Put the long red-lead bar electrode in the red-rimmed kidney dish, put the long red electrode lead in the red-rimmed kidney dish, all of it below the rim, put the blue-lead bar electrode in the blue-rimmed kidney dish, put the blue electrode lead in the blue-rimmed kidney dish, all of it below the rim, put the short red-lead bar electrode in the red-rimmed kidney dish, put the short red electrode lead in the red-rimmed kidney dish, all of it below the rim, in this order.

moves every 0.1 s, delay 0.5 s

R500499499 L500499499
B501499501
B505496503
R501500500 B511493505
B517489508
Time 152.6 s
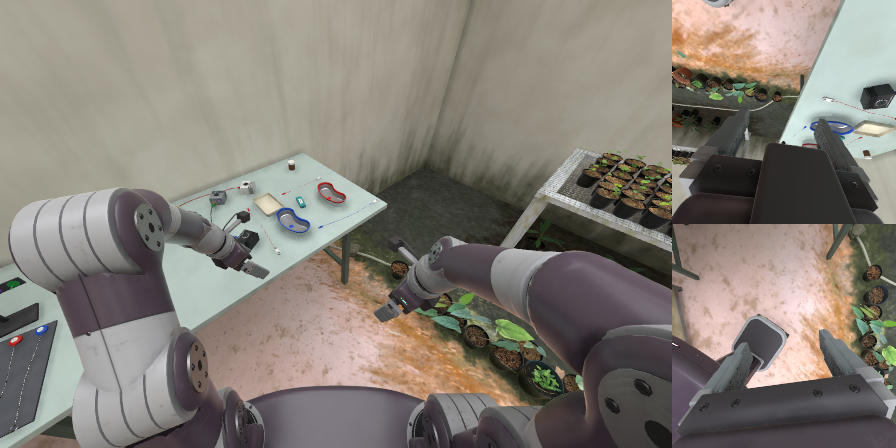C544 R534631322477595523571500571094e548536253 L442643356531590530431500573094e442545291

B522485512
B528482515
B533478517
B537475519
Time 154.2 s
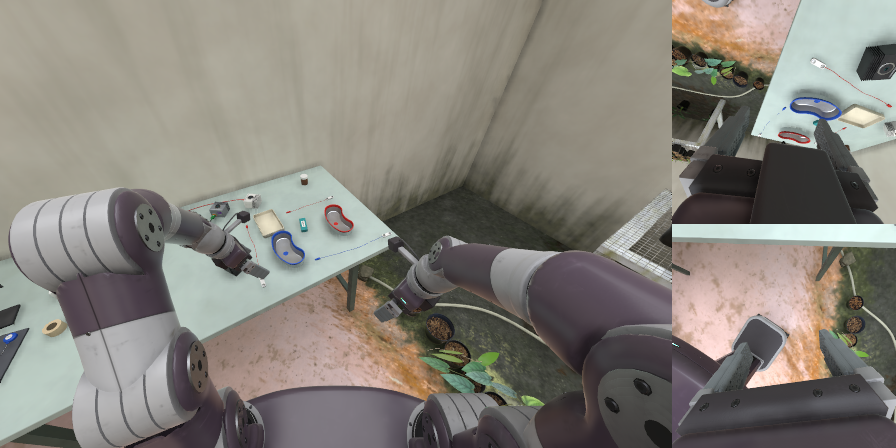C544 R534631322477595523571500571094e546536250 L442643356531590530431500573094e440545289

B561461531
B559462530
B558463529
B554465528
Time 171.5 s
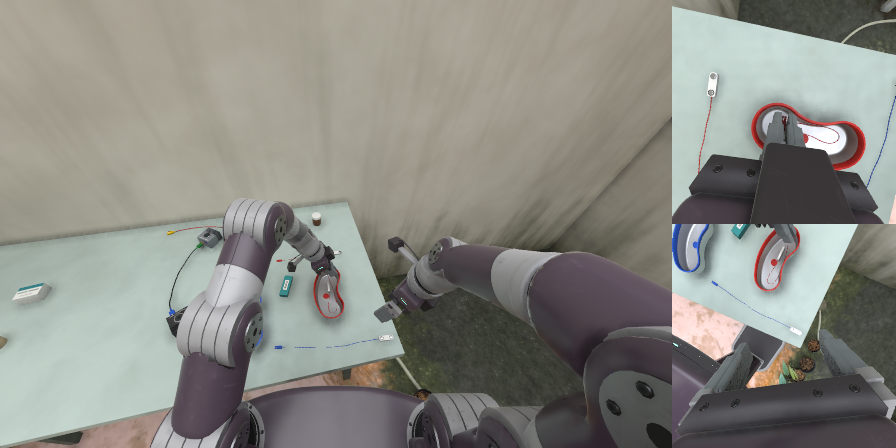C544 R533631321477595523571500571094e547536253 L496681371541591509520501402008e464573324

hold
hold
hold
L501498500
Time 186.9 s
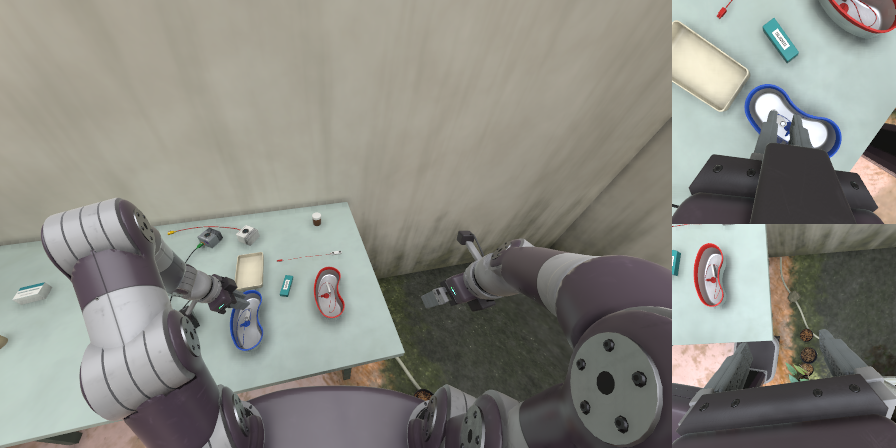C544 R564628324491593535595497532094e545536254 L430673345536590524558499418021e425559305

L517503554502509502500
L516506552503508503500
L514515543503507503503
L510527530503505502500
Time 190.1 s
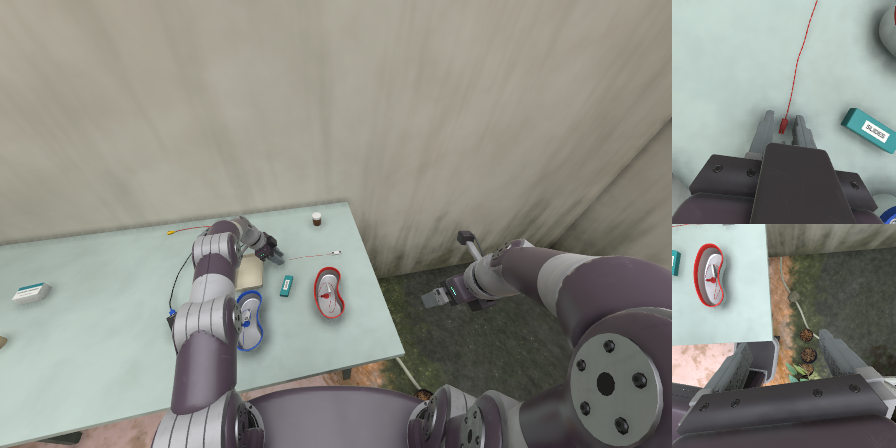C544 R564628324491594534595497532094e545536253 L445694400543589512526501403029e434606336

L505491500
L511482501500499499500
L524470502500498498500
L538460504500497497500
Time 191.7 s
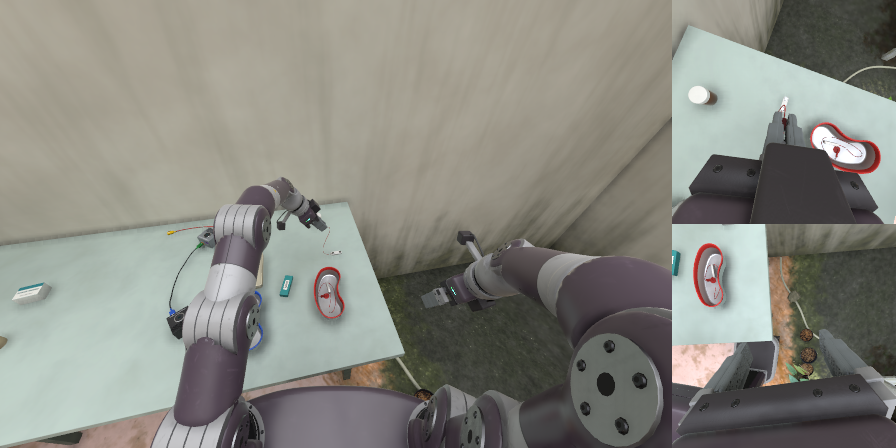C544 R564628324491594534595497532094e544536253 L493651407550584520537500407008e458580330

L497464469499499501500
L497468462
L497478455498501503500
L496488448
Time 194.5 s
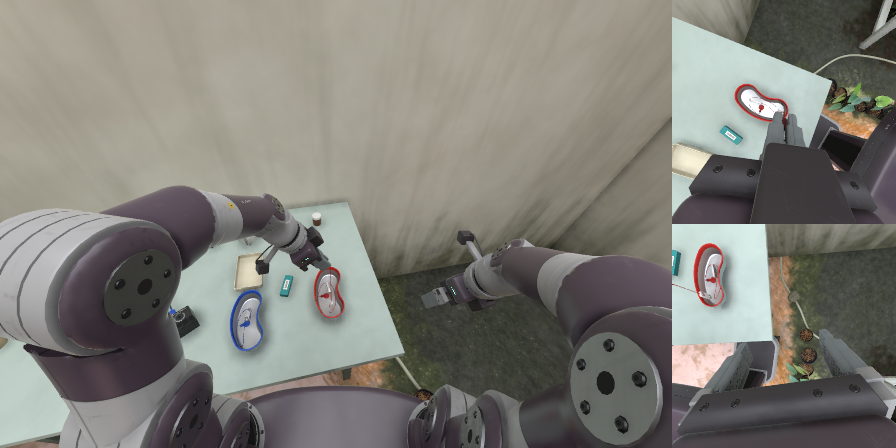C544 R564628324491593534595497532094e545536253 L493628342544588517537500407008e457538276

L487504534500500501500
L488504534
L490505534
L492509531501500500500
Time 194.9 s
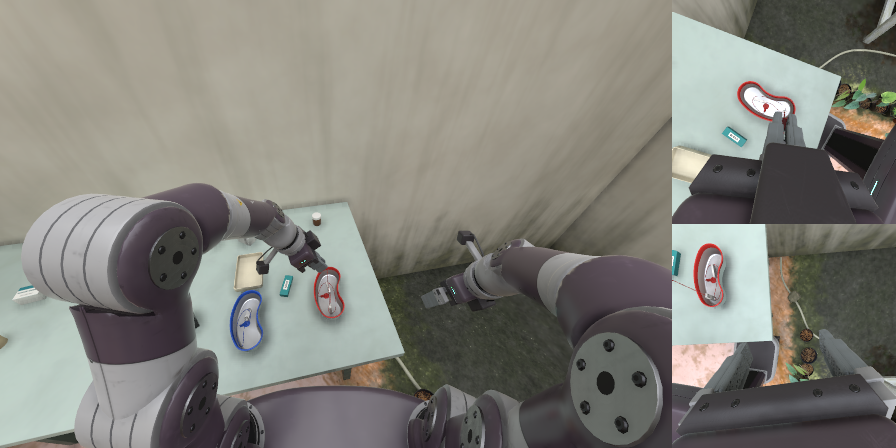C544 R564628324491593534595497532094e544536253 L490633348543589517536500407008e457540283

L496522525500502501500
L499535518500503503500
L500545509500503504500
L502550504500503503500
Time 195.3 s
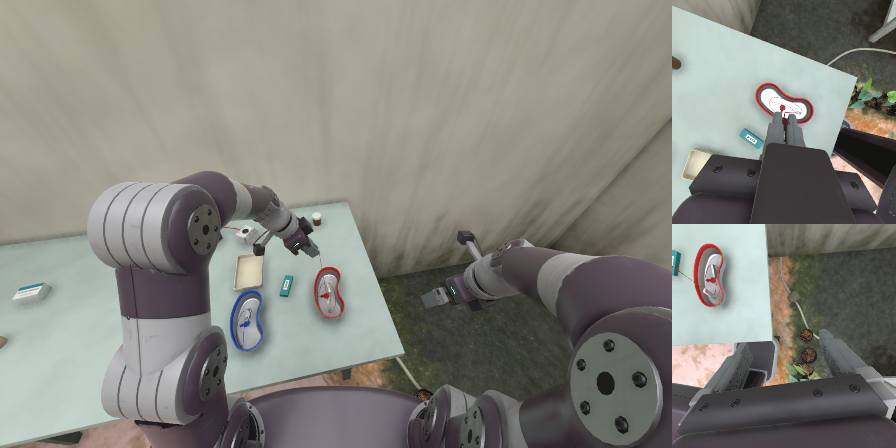C544 R564628324491593534595497532094e545536253 L484636364543589516536499407008e455546297

L509546508500502503500
L517541514500502503500
L525536510500502503500
L528533499500502502500
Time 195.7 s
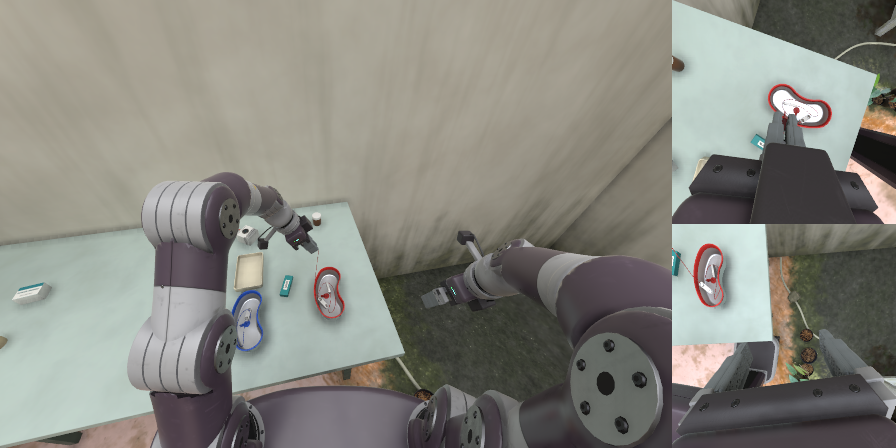C544 R564628324491593534595497532094e545536253 L483646372541590513532499405008e456552307

L521530482500502502500
L510528469501502502500
L500525466500502502500
L493524469499502502500
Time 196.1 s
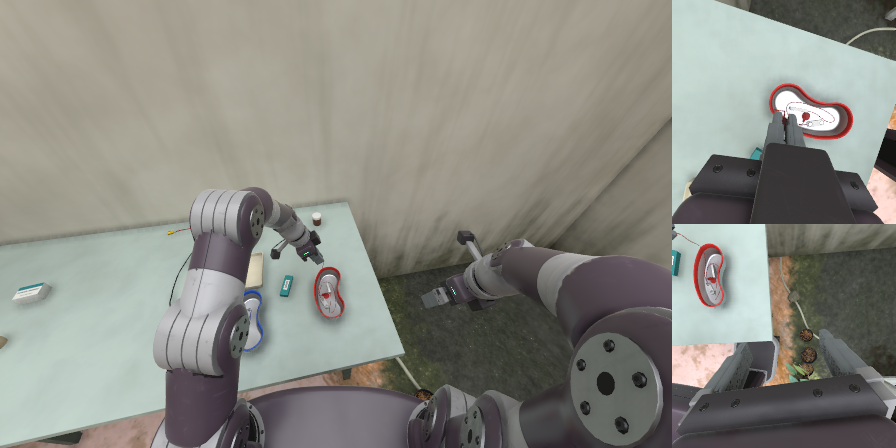C544 R564628324491593534595497532094e545536253 L487666376537592510529499404008e459564318

L491523472
L491522475500501502500
L494513484
Re500501500 Le500500503
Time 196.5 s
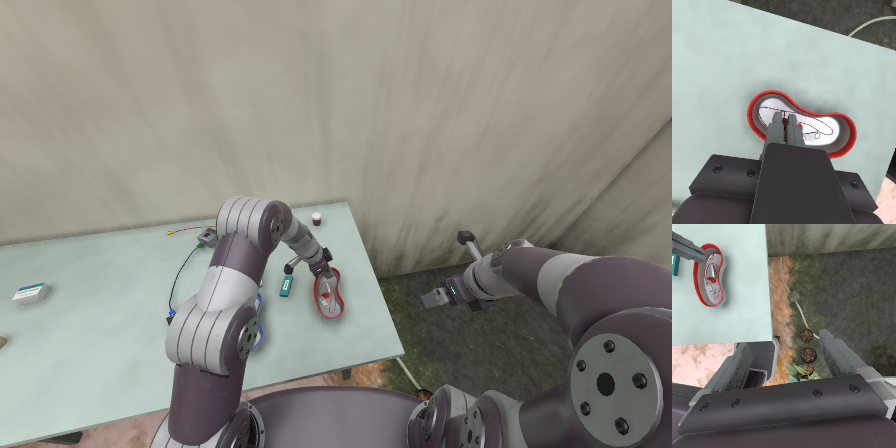C544 R564628324491594534595497532094e544536253 L494679368535593510526501403008e465570321

L499499498
hold
hold
L500499499500500500510
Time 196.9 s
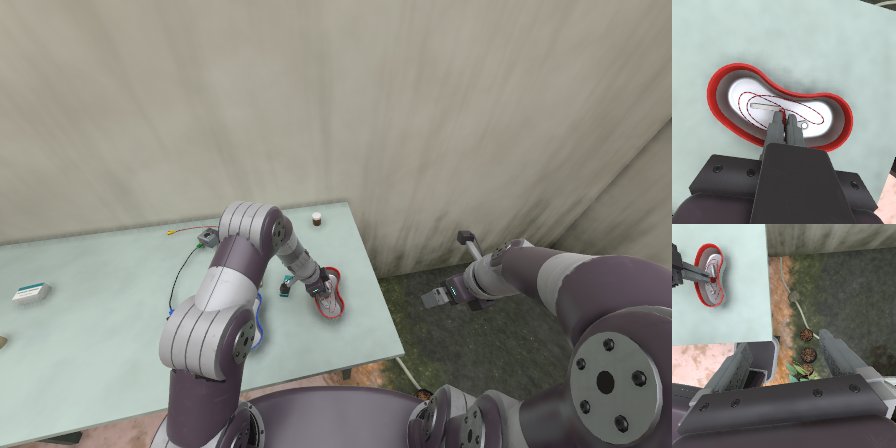C544 R564628324491594534595497532094e545536253 L491689357533594509524501403008e466573321

hold
L500498499
L500490499
L500480499500501499540
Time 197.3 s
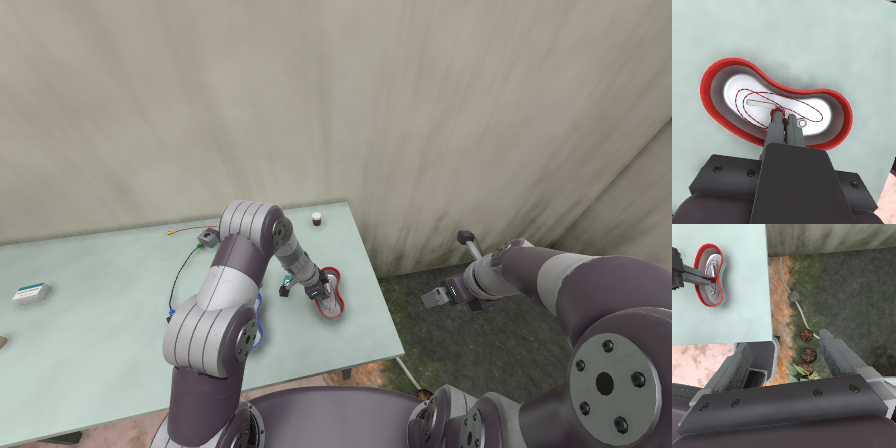C544 R564628324491594534595497532094e544537253 L491689357532594508524500403008e466572322

L500468500500501499540
L501460501500501500540
L502456502500503500536
L503456503500504500500
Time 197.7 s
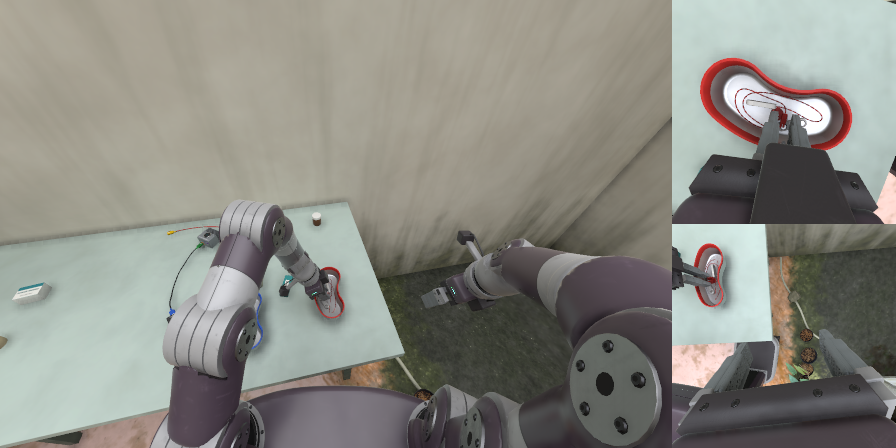C544 R564628324491594534595497532094e544537253 L491687357532594508524500403018e466571321

L502464503500504500500
L502474502499503499500
L501486501
L500494500
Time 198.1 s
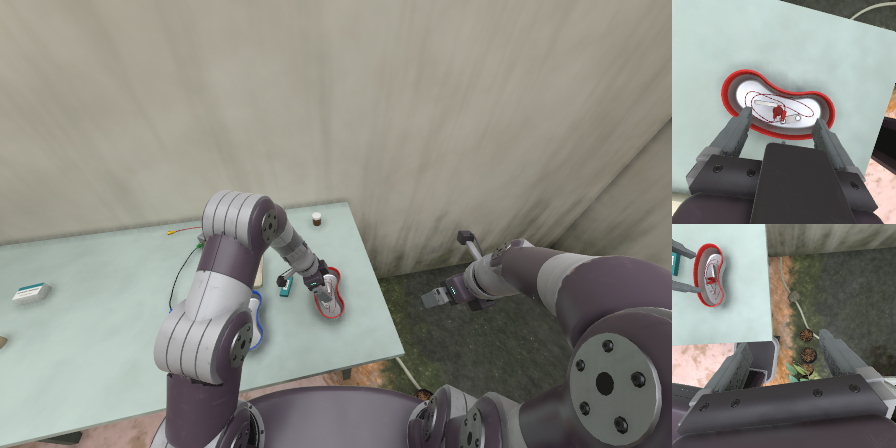C544 R564628324491594534595497532094e545537253 L491674357533594508522501403094e465563316

L500499499500500500500
hold
hold
L499499499
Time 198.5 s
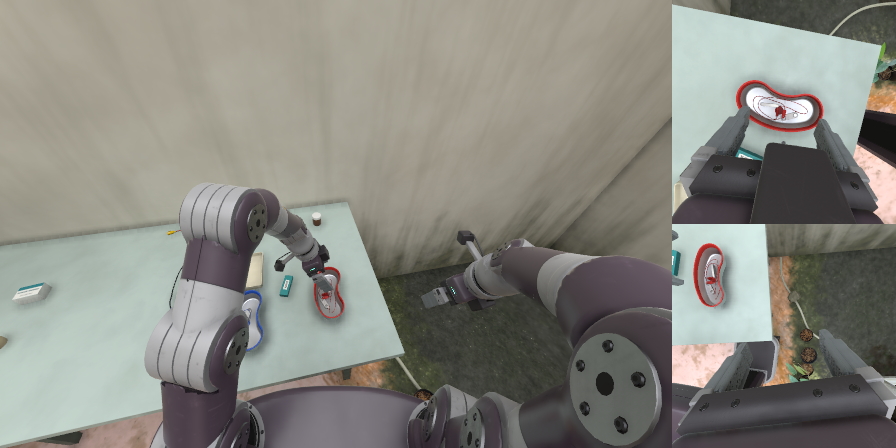C544 R564628324491594534595497532094e544537253 L492661359534594506517500402094e463556310

hold
hold
hold
hold
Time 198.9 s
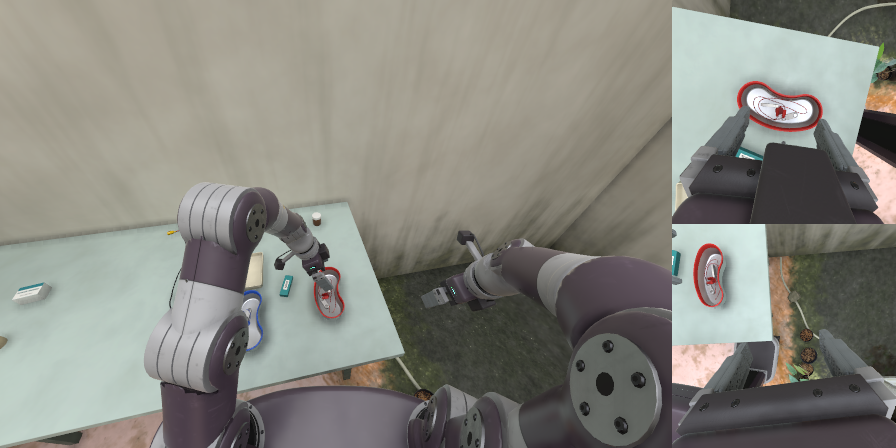C544 R564628324491594534595497532094e544537253 L492660359534594506517500402094e463555309

hold
hold
hold
hold
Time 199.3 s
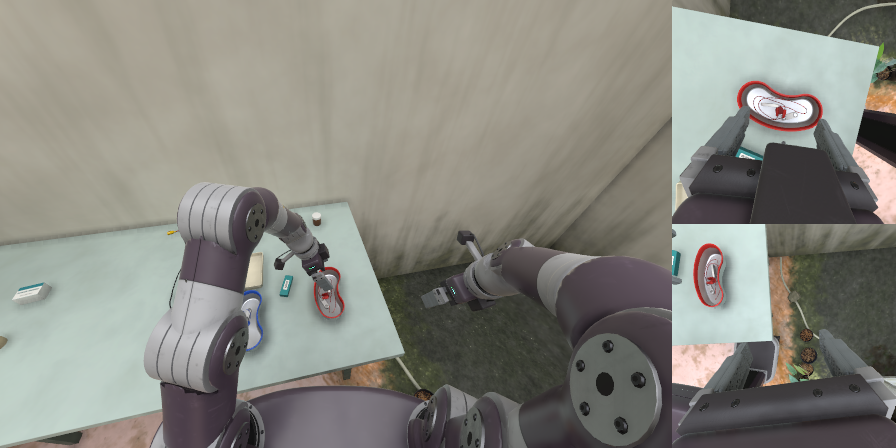C544 R564628324491594534595497532094e544537253 L492660359534594506517500402094e463555309

hold
hold
hold
hold
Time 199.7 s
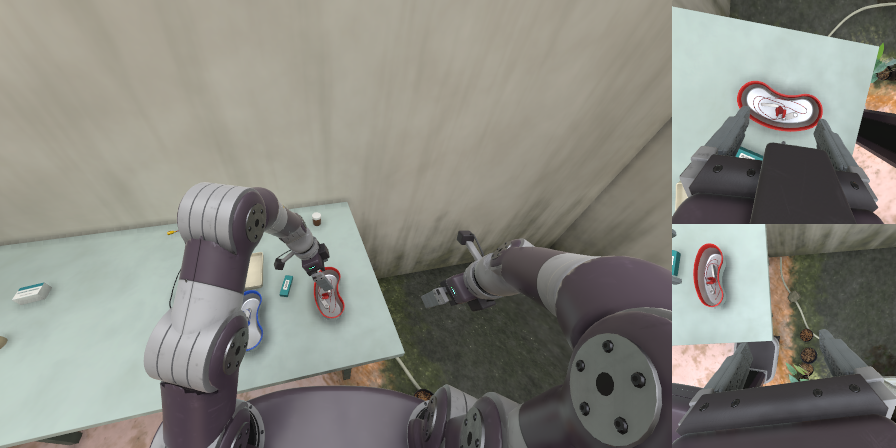C544 R564628324491594534595497532094e544537253 L492660359534594506517500402094e463555309

hold
hold
hold
hold
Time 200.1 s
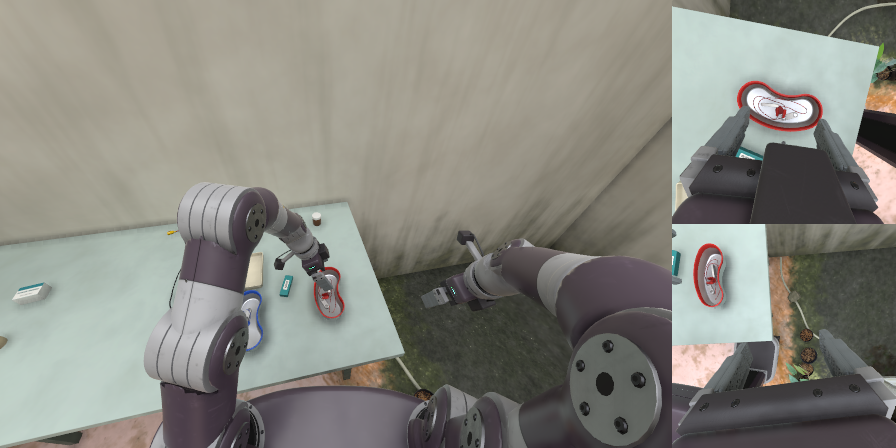C544 R564628324491594534595497532094e544537253 L492660359534594506517500402094e463555309

hold
hold
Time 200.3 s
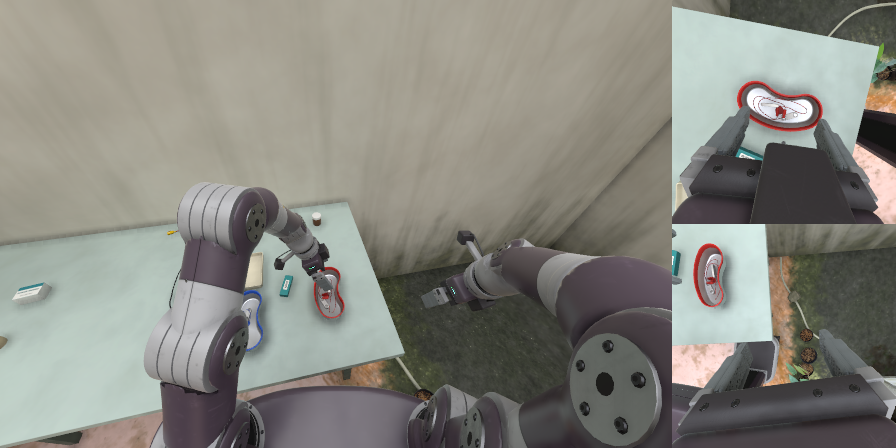C544 R564628324491594534595497532094e544537253 L492660359534594506517500402094e463555309

hold
hold
hold
hold
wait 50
done
